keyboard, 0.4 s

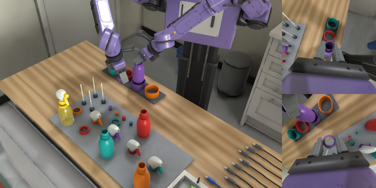R -75 773 975, 21 96 18, 38 9 -92, 42. L -6 773 1104, -51 76 40, 62 0 78, 26. Base. Camera 945, 0 67 74, 100 0 0

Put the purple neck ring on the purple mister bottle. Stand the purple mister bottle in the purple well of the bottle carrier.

R> x5 L> d1 f29 s1 x3
